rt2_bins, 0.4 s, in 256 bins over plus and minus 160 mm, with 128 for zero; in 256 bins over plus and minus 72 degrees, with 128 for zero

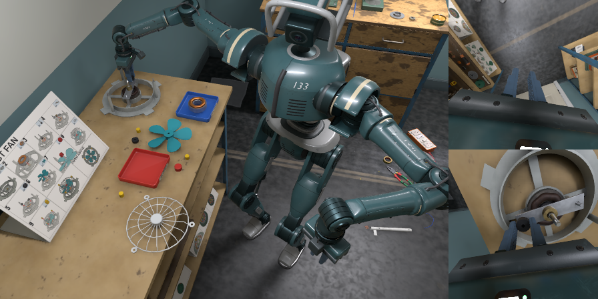R 224 -726 77, 0 0 -100, 84 54 1, 26. L 429 366 149, 0 0 -100, 20 98 0, 20. Base. Camera 903 475 1065, -48 -45 -75, -67 74 -2

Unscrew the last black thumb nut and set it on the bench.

0 136 136 166 128 128 128 254 128 128 128 128 128 128 209 128 128 128
